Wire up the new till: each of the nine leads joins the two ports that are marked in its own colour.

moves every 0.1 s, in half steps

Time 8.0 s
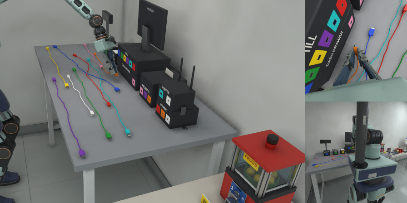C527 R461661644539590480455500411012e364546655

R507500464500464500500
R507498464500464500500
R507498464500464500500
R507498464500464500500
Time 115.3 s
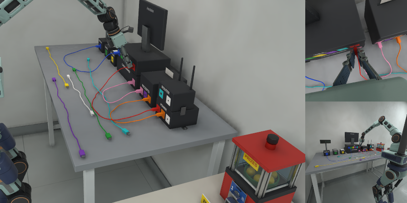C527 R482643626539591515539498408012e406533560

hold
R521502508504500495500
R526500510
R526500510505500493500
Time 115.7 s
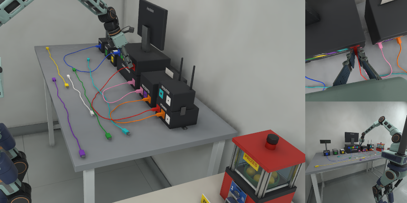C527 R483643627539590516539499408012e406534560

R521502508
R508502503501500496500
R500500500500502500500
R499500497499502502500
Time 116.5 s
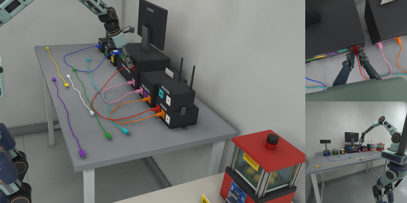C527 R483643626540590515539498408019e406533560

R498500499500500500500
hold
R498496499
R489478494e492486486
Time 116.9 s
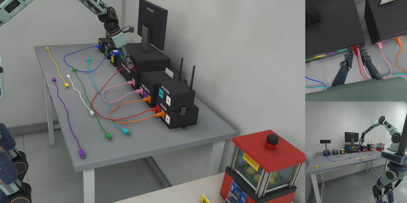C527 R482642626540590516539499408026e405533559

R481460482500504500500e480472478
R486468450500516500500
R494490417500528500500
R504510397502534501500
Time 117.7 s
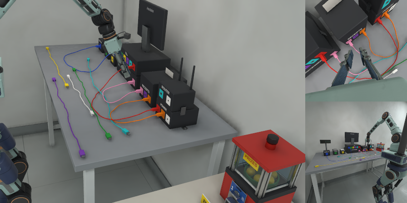C527 R482642589542591499498500400026e397522552

R508524390498538499500e500496489
R507522392498536499500
R509522393500536500500
R509522395500538500500
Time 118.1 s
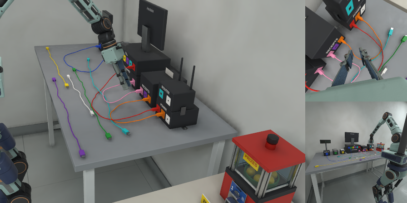C527 R483647565541590487470500405026e397522549

R507522392500538500500
R507522392498538499500
R507522392498536499500
R507522392500536500500e523516477
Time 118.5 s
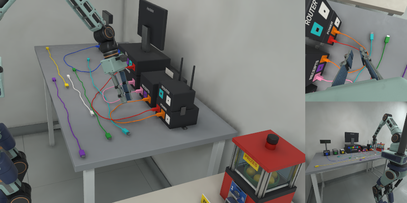C527 R485652542536590476444500417026e400524547

R509522393500538500500e525520473
R508524396498536499500e527524478
R506526407498532499500
R502534435500522500500
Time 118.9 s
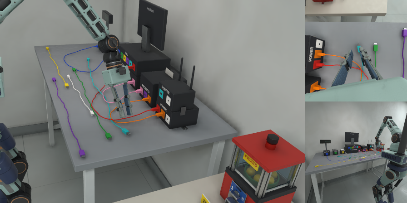C527 R486657520528590467425500434026e406529541

R502538465500512500500
R503526491
R502514501
R499506502
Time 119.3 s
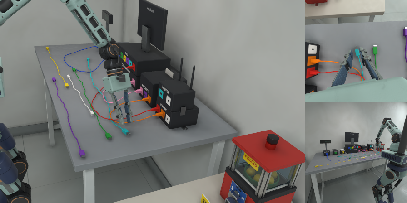C527 R487663518527590467423500437026e410533541

hold
hold
hold
R497516501500498500500
R496532505
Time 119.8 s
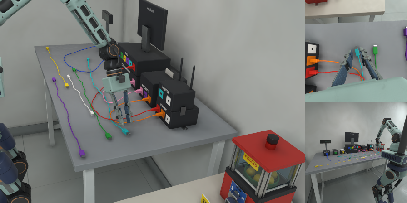C527 R486664518527590467423500436026e410534542

R495540507500496500500
R496534505
R497526503
R498516499
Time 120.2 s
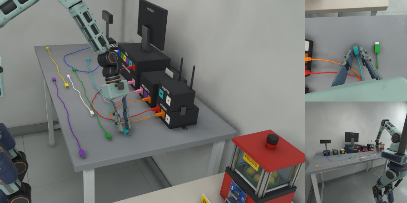C527 R485671519528590467424500435026e413538545

R500508500
hold
hold
R500500500500500500474
hold
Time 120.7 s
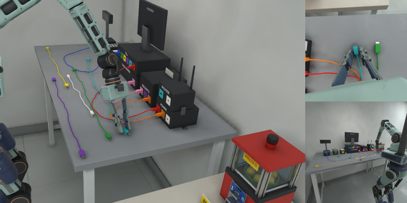C527 R485673519528590467424500435026e414539545

hold
hold
hold
hold
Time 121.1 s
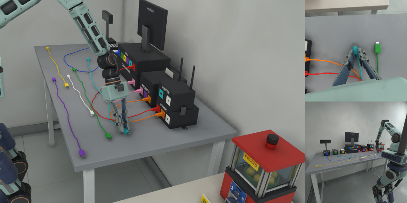C527 R485673519528590467424500435015e414539545

R501494498
R507474492
R512450485
R516432480
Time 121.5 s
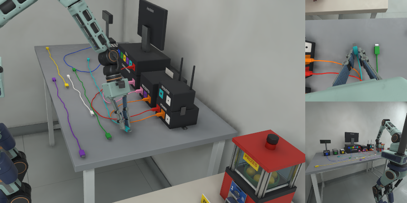C527 R487667517528590467424500435015e412536542

R519420477
R521418478500498500500
R521420482500492500500e469468461
R517444500500480500500e474476467
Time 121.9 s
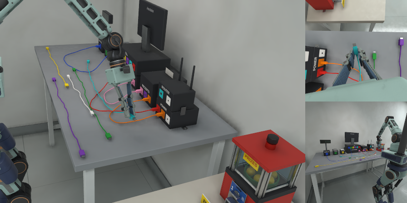C527 R491649513529590468426500433015e405528534

R513472517500470500500e480484478
R511486529498464499500
R510492531500462500500
R508494531500464500500
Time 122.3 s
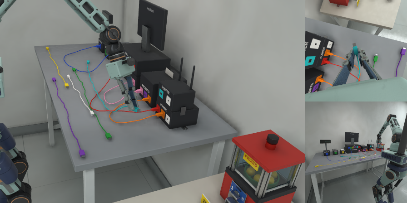C527 R494645518536590476446500416015e401525530

R508496531500464500500
R507496532500462500500
R508494531502462501500
R509494529502464501500
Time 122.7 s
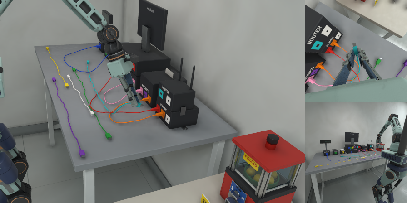C527 R496644525541590487472500404015e400524525

R508494531500464500500
R507496532500464500500
R507496532500464500500
R509496529500464500500
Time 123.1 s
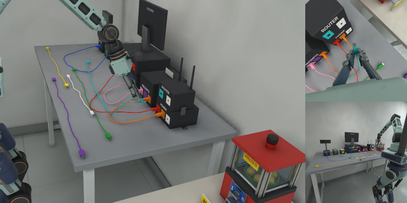C527 R497642532543590499499500400015e399526517

R508494531502464501500
R506494530502464501500e505522446
R508496531500462500500e506528449
R514500533501464498500e513534458
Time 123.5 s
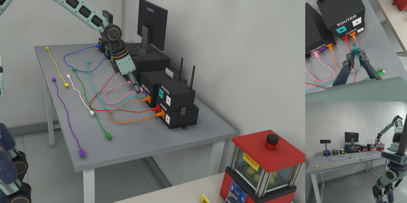C527 R499641539541590511527500404015e400530507

R520506533500470500500
R530512528500482500500
R535516521
R527510512
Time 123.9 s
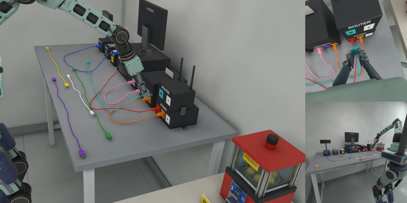C527 R505643545539590518541500409015e406538504

R515502505
R506498502
R503498503
hold
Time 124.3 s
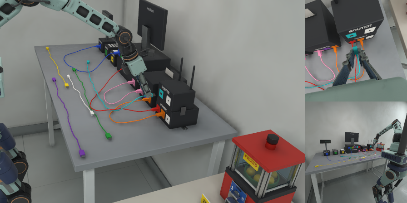C527 R508643546540590518541500409015e408539505

hold
hold
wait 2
R512500507
R525500513501500503500
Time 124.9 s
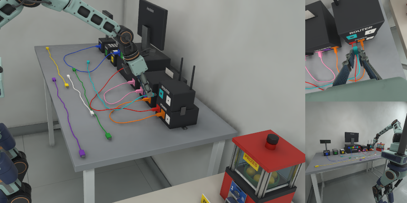C527 R509643547539590518541500409015e408540506

R528502517
R523502513
R518500509
R517500506499500497500
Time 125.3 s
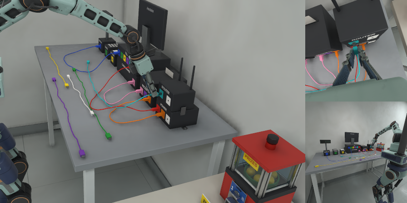C527 R514644550539590518541501409015e412544508

R517500506
R516500508501500496500
R513500505
hold
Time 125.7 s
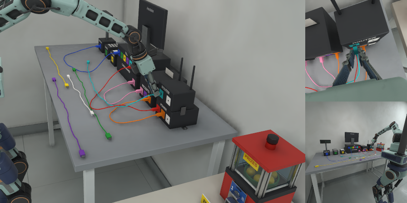C527 R516644551539590518541501409015e414546509

R508500503
hold
R509500503
R517500506
R526500511501500496500
R524500511503500492500
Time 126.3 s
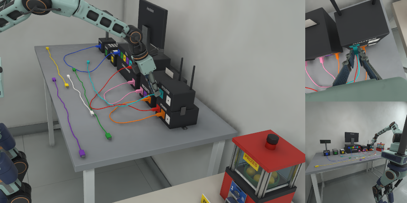C527 R517644551539590518541501409015e415547510

R515500505
R508500503501500498500
R498498499499500502500
R496498499
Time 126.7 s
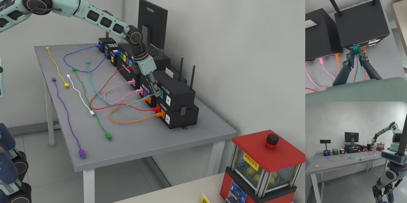C527 R517644551539590518541501409015e414546509

R496500499
hold
hold
R496500499499500502511
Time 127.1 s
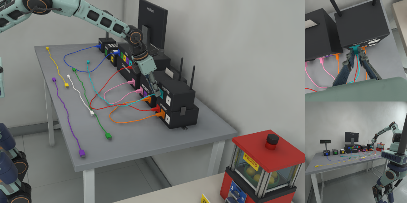C527 R517644551539590518541501409015e414546509

hold
hold
hold
R494488498
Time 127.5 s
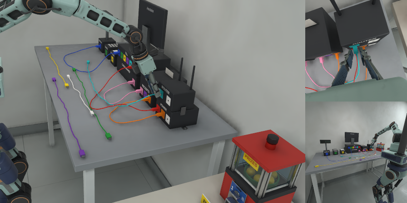C527 R517643551539590518541501409026e414546509

R485466495e483480489
R464462506500494500500e472468483
R442476530500482500500
R428494552500472500500
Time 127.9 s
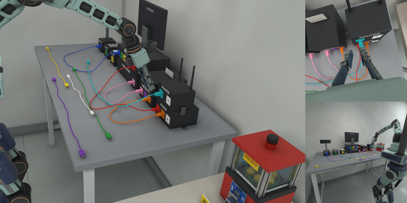C527 R507637555537590522549500413026e408540507

R422506563500470500500
R420512567499468502500
R420516569499466502500
R420516567500466500500e491496490
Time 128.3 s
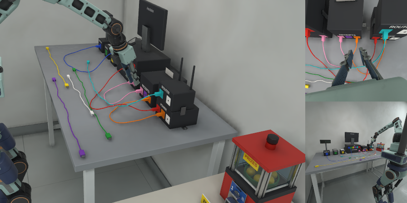C527 R489640569531590529569500428026e404535506

R420516567502468501500
R418514568501468503500
R420514567499468502500
R420516567500466500500
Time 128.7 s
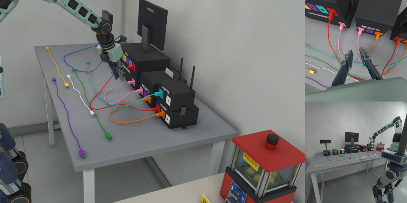C527 R471643584523590536585500447026e402533506

R418516568502466501500
R420516569501468503500e512508507
R420516569499468502500e515510512
R420514567500466500500
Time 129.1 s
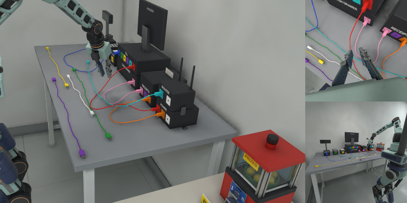C527 R453646599513590541595500470026e404534509

R418514568502466501500
R418514568502468501500
R420516569500468500500
R420516567500468500500
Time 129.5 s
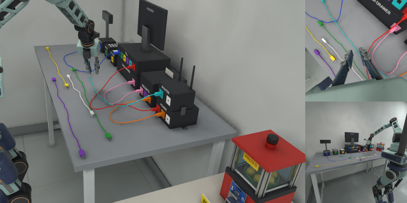C527 R435649614503590543600499494026e408535516

R418516568499466502500
R418514566499468502500e527522542
R421514565502468501500
R418514568502466501500
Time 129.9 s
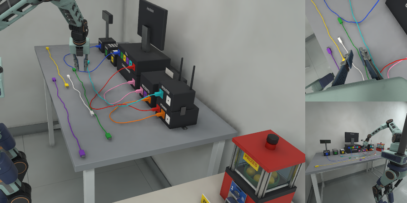C527 R417653628492590542598500519026e413539526

R420514569500468500500
R418516566500468500500
R422520561502470501500
R440526548502476501500
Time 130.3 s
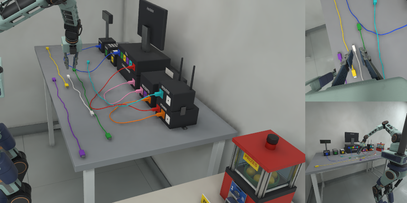C527 R400657642482590540591500542026e417544540

R466532528500486500500
R488530510
R497520501
R501510498
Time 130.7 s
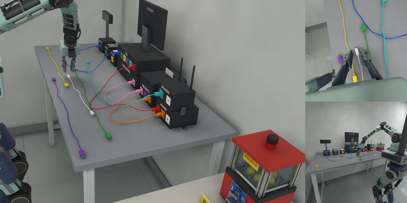C527 R398662645480590538589500545026e419548547

hold
hold
R501516498e508514501
R501534498e512522509
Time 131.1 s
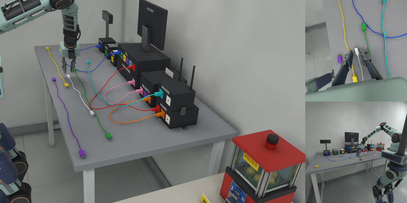C527 R398665644480590539589500545026e420549547

R501540498e508520514
R501536498500498500500e506516513
R501526498
R501516498
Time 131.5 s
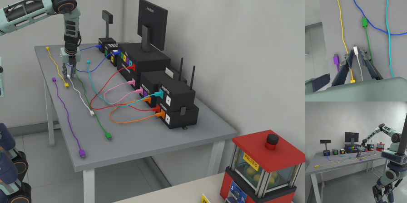C527 R398672644480590539589500546026e422553550

hold
R500502500
hold
hold
R500502500500500500474
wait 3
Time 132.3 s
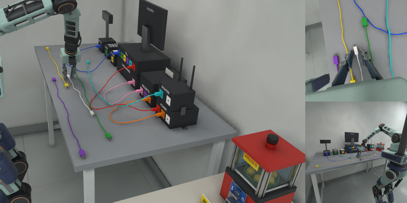C527 R398672644480590539589500546026e422553550

hold
hold
hold
hold
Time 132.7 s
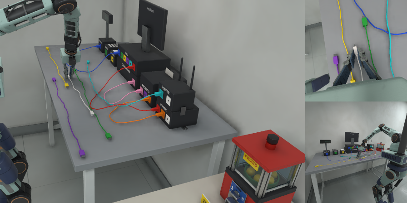C527 R398672644480590539589500546012e422553550

R500486500
R500458500
R500428500500508500500
R500408500500520500500
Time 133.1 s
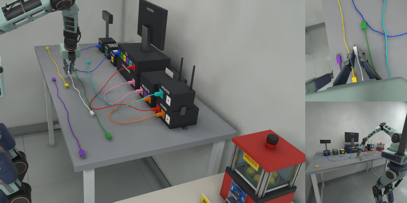C527 R398664644481590539590500543012e419548547

R500398500500528500500
R503396497500534500500e439416469
R514410484501536503500
R534428466501538503500
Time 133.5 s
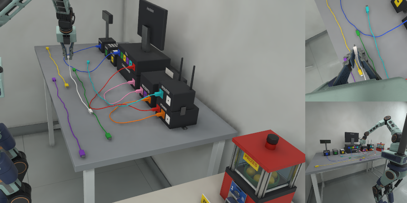C527 R399642643492590543598500520012e406529540

R554452445502536501500
R567478428500532500500
R576498421499528502500
R579504418499526502500
